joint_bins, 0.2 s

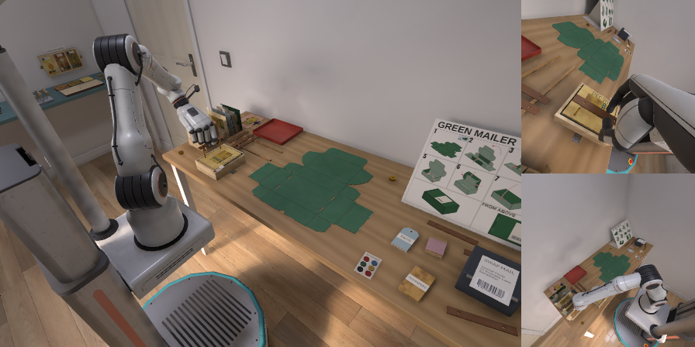R joints -45 23 103 -56 100 116, 459 238 111, 2 0 -100, -4 -100 0, 5, tips 24 47 155, 26 82 157, 9 64 89, -15 61 79, -31 60 72. Torso joints 477. Base. Camera -144 -701 749, 55 58 -60, 66 -74 -10

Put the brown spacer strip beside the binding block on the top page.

123 132 126 122 132 133 0 128 128 128 128 128 128 128 128 128 128 128 128 128 128 128 128 128 128 128
